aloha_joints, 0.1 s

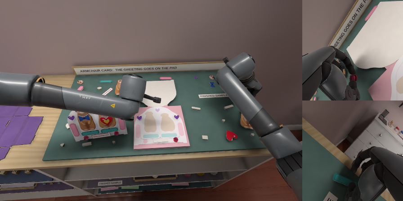R joints 25 39 -20 89 7 -106 96, 586 -426 30, 0 -1 -100, 14 -99 1, 10, tips 17 28 107, 26 65 109, 6 44 75, -13 41 67. L joints 76 52 -96 119 34 -80 91, 545 80 47, 3 26 -97, -100 4 -2, 5, tips 17 -31 108, 25 -60 109, 6 -44 69, -13 -41 61. Torso joints 653. Base. Camera 126 -1 553, 63 0 -77, -1 -100 0
[1.327, 0.905, -1.670, 2.085, 0.593, -1.395, 1.585, 0.05, 0.017, -0.031, 0.108, 0.025, -0.060, 0.109, 0.006, -0.044, 0.069, -0.013, -0.041, 0.061, 0.438, 0.680, -0.351, 1.547, 0.128, -1.848, 1.668, 0.10, 0.017, 0.028, 0.107, 0.026, 0.065, 0.109, 0.006, 0.044, 0.075, -0.013, 0.041, 0.067, 0.653, 0.000, 0.000, 0.000]

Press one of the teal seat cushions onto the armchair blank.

[1.341, 0.959, -1.679, 2.140, 0.569, -1.236, 1.386, 0.02, 0.017, -0.032, 0.107, 0.025, -0.058, 0.108, 0.006, -0.044, 0.070, -0.013, -0.041, 0.061, 0.439, 0.680, -0.351, 1.547, 0.128, -1.848, 1.668, 0.10, 0.017, 0.028, 0.107, 0.026, 0.065, 0.109, 0.006, 0.044, 0.075, -0.013, 0.041, 0.067, 0.653, 0.000, 0.000, 0.000]
